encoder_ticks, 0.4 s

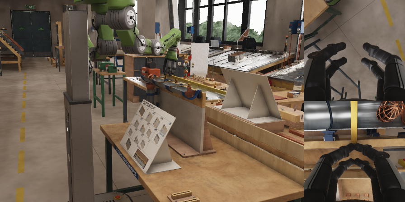R joints -36 39 32 38 115 161 57, 505 143 390, -17 -1 -98, 1 100 -1, 0, tips 19 -6 147, 18 7 147, -18 6 147, -18 -8 147. L joints 97 -22 82 54 116 152 -15, 32 590 352, 0 0 -100, -82 57 0, 33, tips 19 24 146, 18 -25 147, -18 -24 147, -18 24 147. Torso joints 834. Base. Camera -347 -1621 647, 38 90 -22, 92 -38 2
1637,2497,2413,2478,3352,3883,2701,0,19,-6,147,18,7,147,-18,6,147,-18,-8,147,3153,1799,2981,2663,3373,3775,1872,33,19,24,146,18,-25,147,-18,-24,147,-18,24,147,834,0,0,2048

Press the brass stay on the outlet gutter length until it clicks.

1635,2511,2339,2521,3388,3841,2741,0,19,28,122,18,-37,109,-18,-39,108,-18,36,110,3148,1808,2976,2658,3372,3774,1877,33,19,24,146,18,-26,147,-18,-23,146,-18,24,147,833,0,0,2047
